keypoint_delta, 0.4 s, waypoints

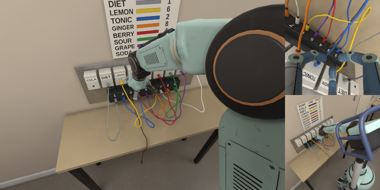R -31 453 506, -12 90 41, -92 6 -39, 30, tips 0 -23 133, 20 11 133, -20 11 133. Base. Camera 1515, 0 69 72, 100 0 0

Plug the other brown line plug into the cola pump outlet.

R474501365508507482529515465t500500500i500500500m499500500 B500500500
